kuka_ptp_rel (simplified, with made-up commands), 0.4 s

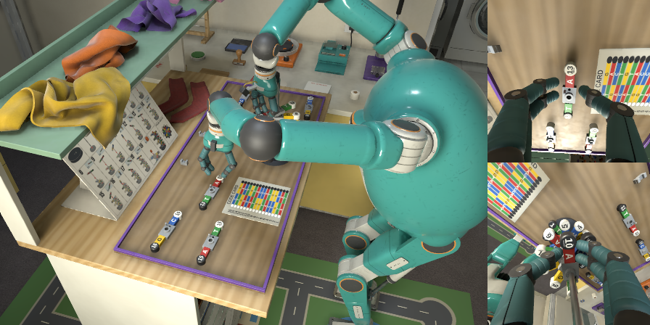R joints 144 36 -104 93 123 -79 115, 443 12 193, 0 -13 -99, 77 -63 8, 18, tips 0 -17 146, 12 18 147, -12 17 146. L joints 116 57 -98 94 -83 73 -125, 547 173 65, 6 8 -100, -100 8 -5, 29, tips 0 24 146, 12 -22 147, -12 -23 147. Torso joints 418. Base. Camera 185 1049 930, 23 -72 -66, -95 -30 0

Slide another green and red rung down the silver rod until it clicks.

R: PTP_REL {A1 0.24, A2 0.13, A3 0.23, A4 -0.19, A5 0.23, A6 -0.45, A7 -0.15}
R: GRIP(29.3)
R: SET_thumb({thumb_x 0.0, thumb_y -5.7, thumb_z 0.0})
R: SET_index({index_x 0.0, index_y 3.4, index_z 0.0})
R: SET_middle({middle_x 0.0, middle_y 4.4, middle_z 0.0})
L: GRIP(29.0)
